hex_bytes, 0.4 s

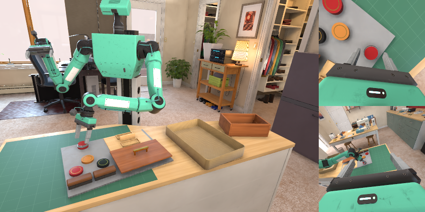R -703 140 1106, 38 27 -88, -92 8 -37, 110. L -378 513 818, -19 94 -27, -83 0 55, 70. Base. Camera 1293, 2 36 93, 100 -5 0

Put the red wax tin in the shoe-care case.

80080080080080080000079480292F8008008005D4800800800
